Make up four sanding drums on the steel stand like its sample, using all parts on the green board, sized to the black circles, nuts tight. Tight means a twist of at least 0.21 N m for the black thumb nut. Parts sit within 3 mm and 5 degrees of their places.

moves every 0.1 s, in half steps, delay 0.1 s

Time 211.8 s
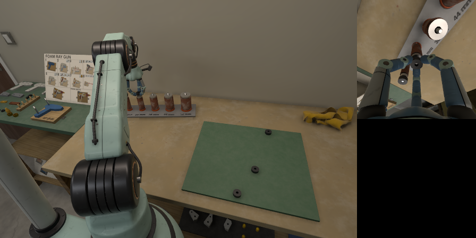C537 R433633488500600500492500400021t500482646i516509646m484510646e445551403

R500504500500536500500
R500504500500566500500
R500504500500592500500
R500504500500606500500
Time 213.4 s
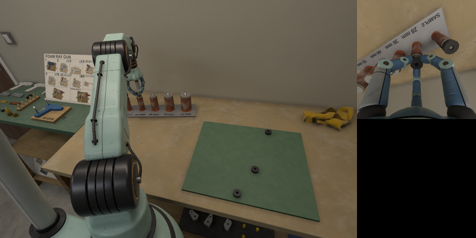C537 R433633487500600500468500595021t500482646i516509646m484510646e445552403

R502502504500608500500
R502502504500608500500
R503502502502608501500
R503502502502608501500
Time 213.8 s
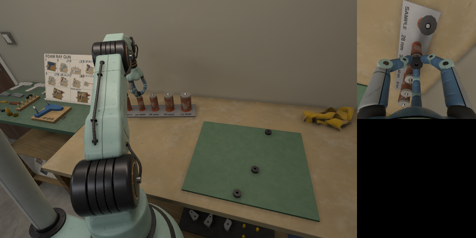C537 R433633487500600500547500588021t500482646i516509646m484509646e445552404

R502502501500608500500
R502502501500606500500
R502502501500606500500
R503502499500608500500
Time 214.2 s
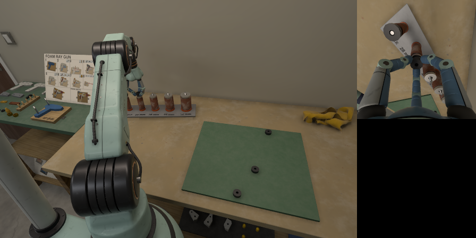C537 R433633488500600500596500527021t500482646i516509646m484509646e445552403

R503502499501608498500
R503502499501608498500
R502502501500608500500
R502502501502608501500
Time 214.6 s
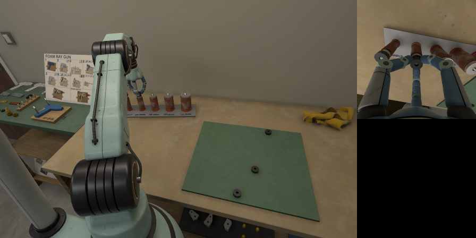C537 R433633488500600500585500448021t500482646i516509646m484509646e445552403

R501500498500600500500
R501500498500562500500
R500502500500522500500
hold
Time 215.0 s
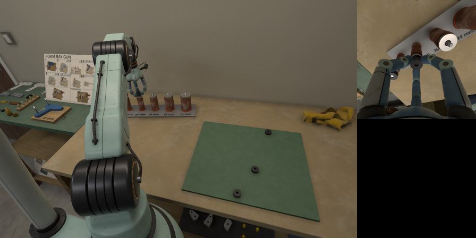C537 R433633488500600500534500406021t500482646i515510646m483509646e445552403

hold
R500498500500496500500t499511495i485494493m516491492
R500494500500494500500t500504499i495498498m506497498
R500494500500490500500t500499500i501500500m499500500
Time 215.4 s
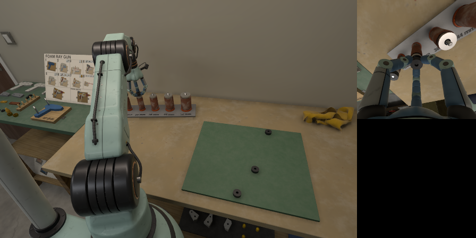C537 R433633488500600500534500406021t500482646i515510646m483509646e445552403

R498496499500478500500t500497500i503501500m498501500
R498496499500444500500t500495499i504502499m496502499
R500498500500410500500t500493500i507503500m495504500
R500500500499394497500t500494500
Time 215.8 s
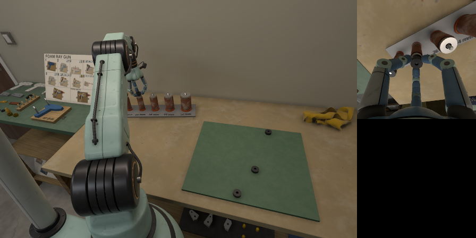C537 R433632488500600500554500416027t500479646i518511646m481510646e445551403

R500502500499390497500m498502500
R500500500500390500500i501501500m499501500
R500500500499390502500
R500500500498394499500
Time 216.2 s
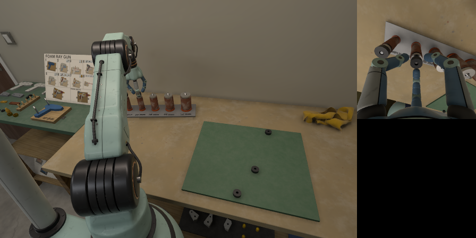C537 R433632488500600500598500482038t500473646i523513646m477513646e445551403

R500502500498392499500
R500500500500392500500
R500500500500392500500
R500500500500392500500
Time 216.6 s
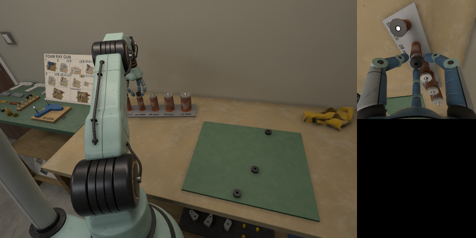C537 R433632488500600500580500560038t500473646i523514646m477513646e445551403

R500500500498392499500
R500500500498390499500
R500500500500390500500
R500500500500390500500
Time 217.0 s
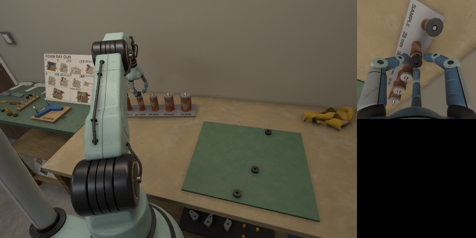C537 R433632488500600500510500599038t500473646i523514646m477513646e445551403

R500500500498390499500
R500500500498390499500
R500500500500390500500
R500500500500392500500
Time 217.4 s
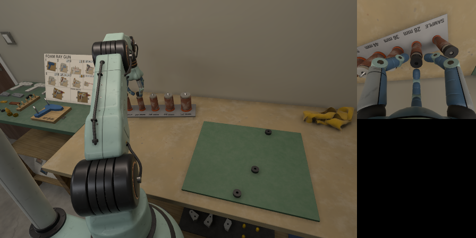C537 R433632488500600500433500574038t500473646i523514646m477514646e445552403

R500500500500392500500
R500500500501392498500
R500500500501390498500
R500500500498392499500
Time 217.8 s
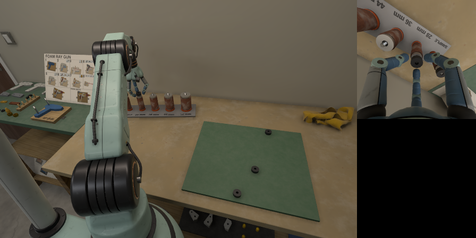C537 R433632488500600500400500501038t500473646i523514646m477513646e445551403

R500500500498392499500
R500500500500390500500
R500500500500390500500
R500500500501390498500
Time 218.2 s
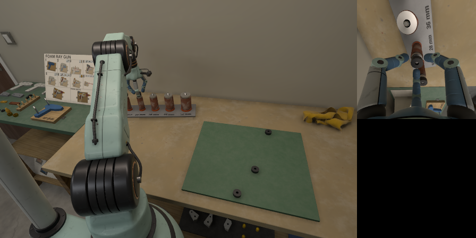C537 R433632488500600500432500427038t500473646i523514646m477514646e445551403

R500500500501398498500
R500500500500440500500
R500500500500480500500
hold
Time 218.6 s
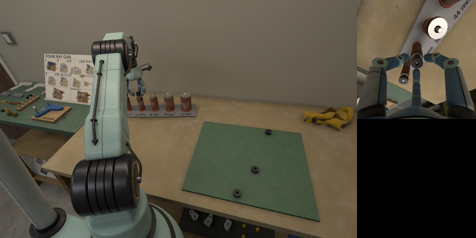C537 R433632488500600500493500400038t500473646i523514646m477513646e445551403

hold
Rt500504500i497498500m504498500
R500500500500502500500
R500500500500504500500t500504500i497498500m504498500
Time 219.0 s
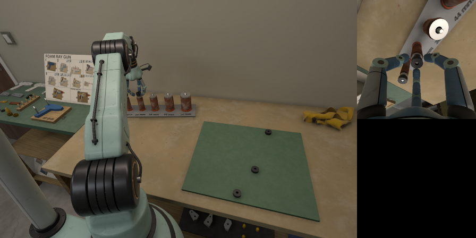C537 R433632488500600500494500400035t500475646i522513646m478513647e445551403

R500500500500504500500t500504500i497498500m504497500
R500500500500508500500t500504500i497498500m504497500
R500500500500512500500t500504500i497498500m504497500
R500500500500522500500t500504500i496498500m500500499
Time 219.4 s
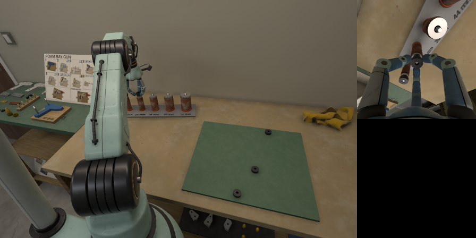C537 R433632488500600500489500401026t500480646i519511646m482511647e445551403

R500500500500536500500t500504500i496498500m499500499
R500502500499566502500t500502499i496498499m505497498
R500502500499592502500t500507496i490495495m512493495
R500502500500602500500t500509495i487493493m514492494
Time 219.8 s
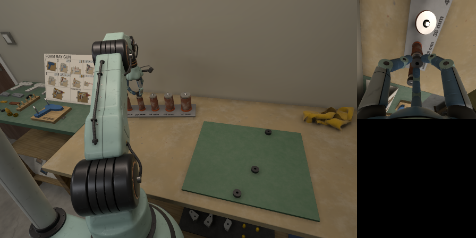C537 R433632488500600500452500412023t500481647i518510647m483510646e445551403

R500500500500606500500t500511495i485493492m514492493
R500500500500606500500t500512495i484492491m516492492
R500500500500608500500t500513494i482491490m517491491
R500500500502606501500t500515493i480490488m519490489
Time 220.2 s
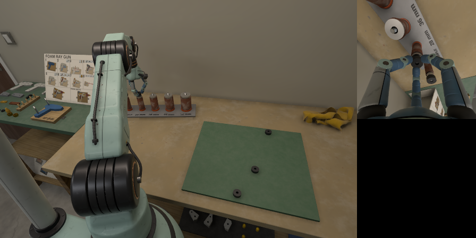C537 R433632488500600500403500474021t500482646i517509646m484508646e445552403

R500500500502606501500
R498498499500606500500
R498498499500608500500
R499500502502608501500
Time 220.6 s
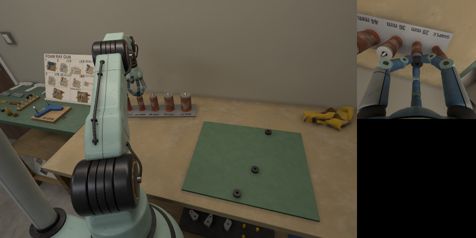C537 R433632488500600500415500552020t500482646i517509646m484508646e445551403

R499498502502606501500
R499498502502606501500
R499500502502608501500
R499498502501608503500
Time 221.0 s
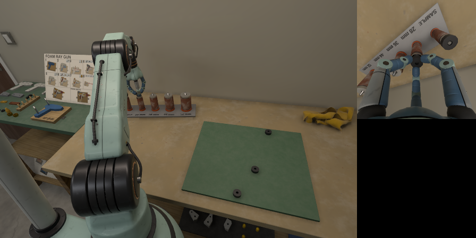C537 R433632487500600500479500598020t500482646i517509646m484508646e445551403

R499498502501606503500
R499498502500606500500
R498498503500606500500
R500498504502606501500
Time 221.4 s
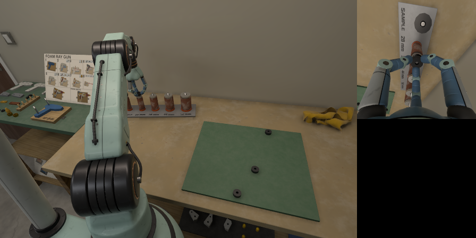C537 R433632487500600499557500582020t500482646i517509646m484508646e445551403

R501498503503606499500i481489489m520492490
R501498503503608499500
R501498503502608501500
R501498503502608501500
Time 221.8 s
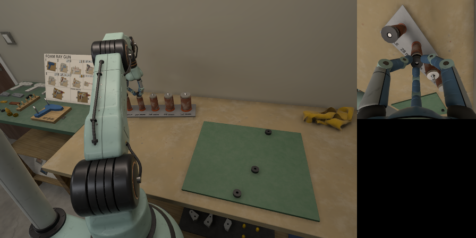C537 R433632487500600500599500515021t500482646i517509646m484508646e445551403

R502498504500606500500
R502498504500608500500
R503498502502606501500
R503498502503606499500
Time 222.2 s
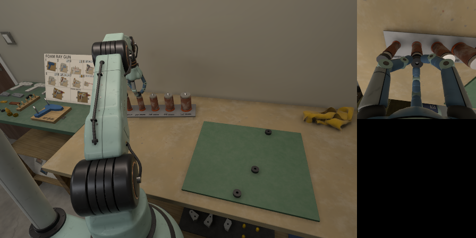C537 R433632487500600499579500439021t500482646i517509646m484509646e445552403

R502498501501600498500
R502498501500562500500
R503498499500522500500
hold
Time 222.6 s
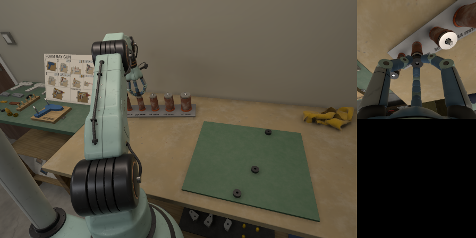C537 R433632488500600500533500406021t500482646i517509646m484509646e445552403

hold
R503500499500496500500t501511495i485492492m515493492
R503500499500492500500t500504499i495497498m505497498
R503500499500488500500t500499500i501500500m499501500
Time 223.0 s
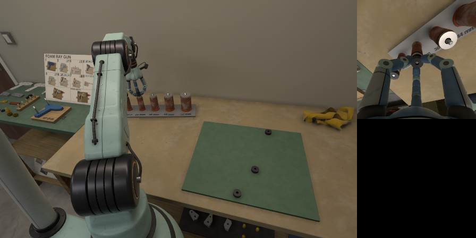C537 R433632488500600500534500406021t500482646i517509646m484509646e445551403

R502500501500478500500t500497500i503501500m498502500
R502500501500444500500t500495500i505502500m497503500
R502502501501408498500t500492500i506504500m494505500
R500500500501394498500t500494500i504503500m494505500
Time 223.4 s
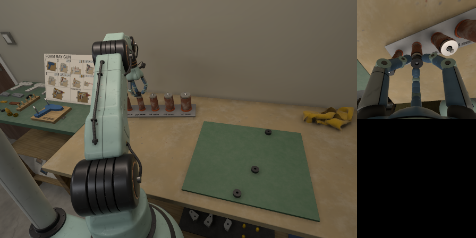C537 R433632488500600500562500421029t500478646i521511646m480510647e445552403

R500500500498392499500m496503500
R500500500498390499500i500501500m499501500
R500500500500390500500
R500498500500392500500
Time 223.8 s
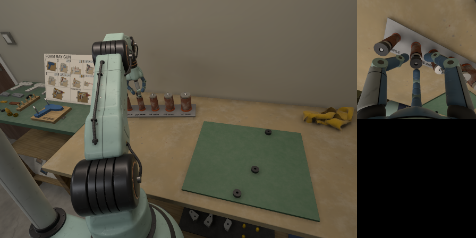C537 R433632488500600500600500492038t500473646i524513646m476514647e445552403

R501500498498390499500
R500502500498392499500
R500500500500392500500
R500500500500392500500
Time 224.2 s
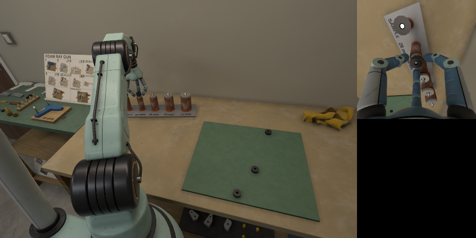C537 R433632488500600500573500568038t500473646i523514646m476514647e445552403

R500500500500392500500
R500500500498392499500
R500500500498390499500
R500500500500390500500
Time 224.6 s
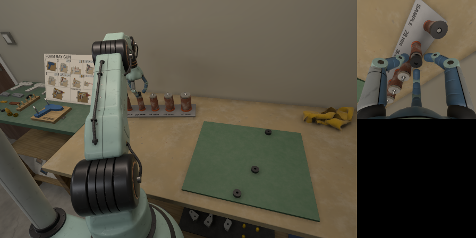C537 R433632488500600500500500600038t500473646i523514646m476514647e445551403

R500500500500390500500
R500500500498394499500
R500500500498392499500
R500500500500390500500
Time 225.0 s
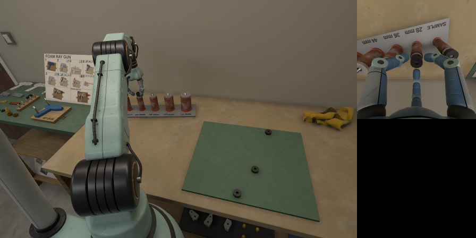C537 R433632488500600499426500567038t500473646i523514646m476514647e445552403

R500498500500390500500
R500500500501392498500
R500500500501390498500
R500500500498392499500
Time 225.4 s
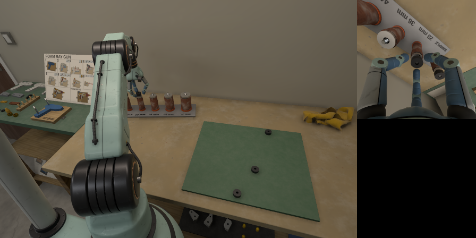C537 R433632488500600500400500490038t500473646i523514646m476514647e445551403

R500500500498392499500
R500502500500390500500
R500500500500390500500
R500500500500392500500
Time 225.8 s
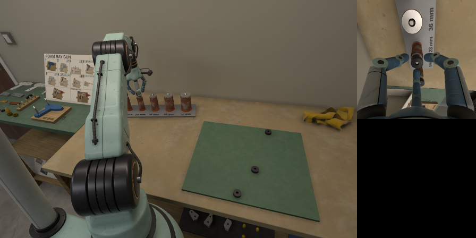C537 R433632488500600500441500420038t500473646i523514646m476514647e445552403

R500500500500400500500
R500498500500438500500
hold
R500500500
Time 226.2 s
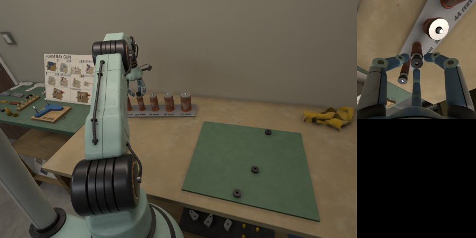C537 R433632488500600500495500400038t500473646i523514646m476514647e445552403

hold
Rt500504500i496498500m504497500
hold
Rt500504500i496498500m504497500
R500500500500504500500t500504500i496497500m504498500
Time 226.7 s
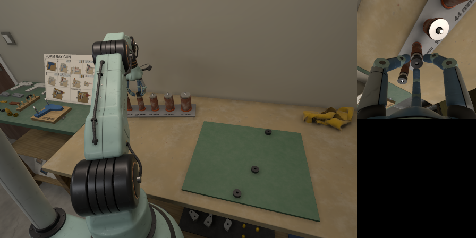C537 R433632488500600500495500400031t500477646i520512647m479512647e445551403

R500500500500506500500t500504500i496497500m504498500
R500500500500508500500t500504500i496497500m504498500
R500500500500512500500t500504500i500500499m501500500
R500500500500522500500t500502500i500500499
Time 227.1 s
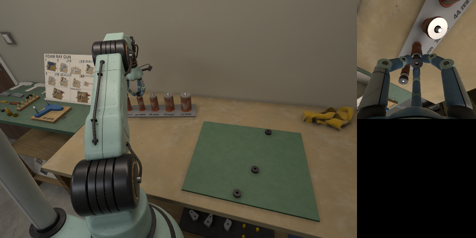C537 R433632488500600500489500401025t500481646i518510647m482511647e445551403

R500500500500536500500t500505498i491495496m509495496
R500502500500564500500t500510495i483491493m516490492
R500500500500592500500t500511495i484492493m515489492
R500500500500604500500t500511494i484492492m515489491
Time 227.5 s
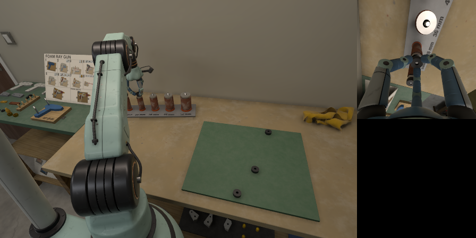C537 R433632488500600500453500412022t500482646i517509646m484511647e445551403

R500500500500608500500t500513494i482491491m516488490
R500500500500606500500t500514493i480490489m518487489
R500500500500606500500t500515492m519487488
R499500502502608501500
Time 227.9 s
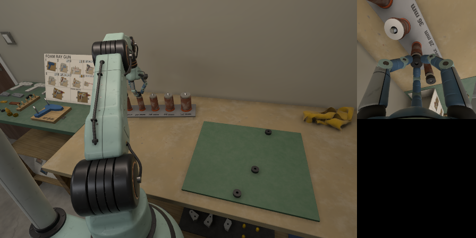C537 R433632487500600500403500474021t500482646i516509646m484510646e445552403

R501500503502606501500
R502498501500608500500
R500498500500606500500
R499500502502606501500
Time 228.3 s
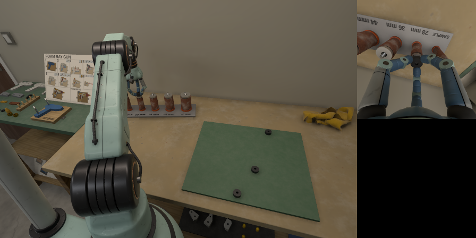C537 R433632487500600500415500552021t500482646i516509646m484510646e445552403

R500498500502606501500m518486489
R502498501500606500500
R502498501500608500500
R500498500502608501500
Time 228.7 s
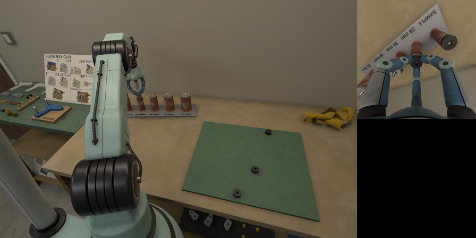C537 R433633488500600500479500598021t500482646i516509646m484509646e445552403

R500498500502606501500
R500498500500606500500
R500498500500606500500
R500498500502608501500
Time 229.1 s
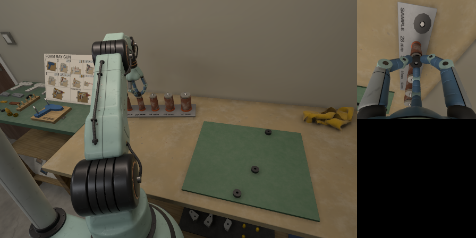C537 R433633488500600500556500583021t500482646i516509646m484509646e445551403

R500498500502608501500
R500498500500606500500
R500498500500606500500
R500498500502608501500
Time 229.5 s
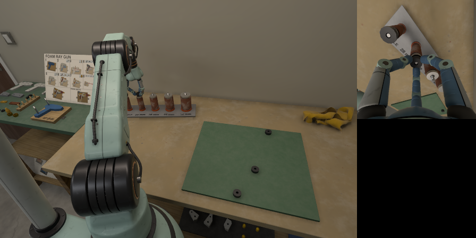C537 R433633488500600500599500515021t500482646i515509646m483509647e445551403

R500498500502606501500i482489489m519486488
R500498500500608500500
R499498502500606500500
R499498502502606501500
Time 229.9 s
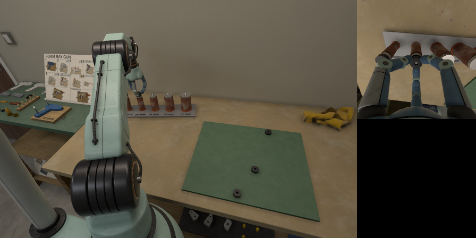C537 R433633487500600500579500439021t500482646i515509646m483509647e445551403

R499498502502598501500
R499498502500562500500
Ri483488490
hold
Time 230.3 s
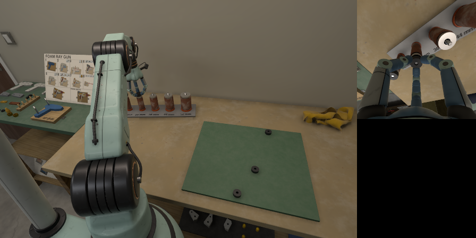C537 R433633487500600500533500406021t500482646i515509646m483509647e445552403

hold
Rt500508497i491494496m510493495
R499500502500494500500t500501500i499500500m501500500
R499500502500488500500t500498500i502501500m498501500
R499500502500478500500t500496500i503502500m497502500
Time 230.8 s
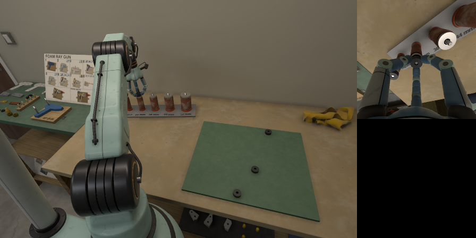C537 R433633487500600499535499406023t500481646i516510647m482510647e445552404

R500502500500444500500t500493499i507503499m494503499
R500502500500408500500t500494500i507503499m494503499
R500500500500394500500i505502500m496502500
R500500500500392500500m499501500
